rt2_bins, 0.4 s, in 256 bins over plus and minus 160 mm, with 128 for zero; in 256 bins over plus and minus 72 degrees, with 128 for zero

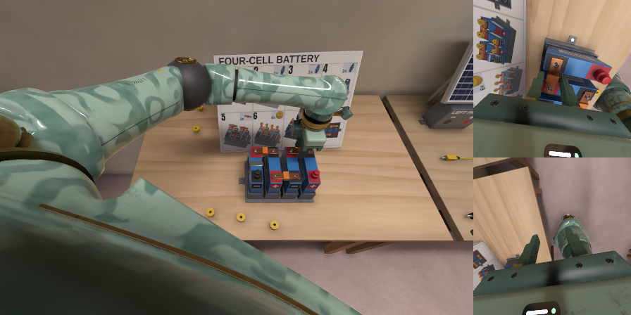R 394 -343 228, 1 0 -100, -83 -56 0, 52. L 493 51 133, 0 1 -100, -86 -52 -1, 32. Base. Camera 99 35 645, 45 27 -85, 52 -86 0

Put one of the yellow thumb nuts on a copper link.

0 128 128 128 128 128 128 135 112 137 156 128 129 132 182 128 128 128
